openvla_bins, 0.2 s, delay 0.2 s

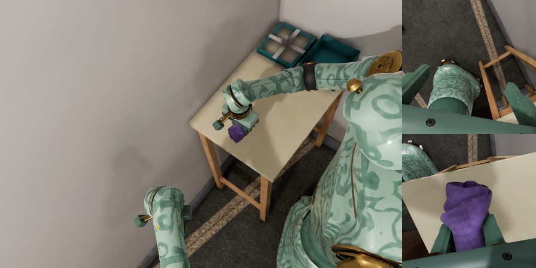R 137 -18 1156, 15 45 88, -77 -51 39, 30. L -57 253 990, 15 44 89, -7 -89 45, 110. Base. Camera 1161, -15 -44 -89

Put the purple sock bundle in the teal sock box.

152 106 135 133 141 154 70 128 128 128 128 128 128 255 128 128 128
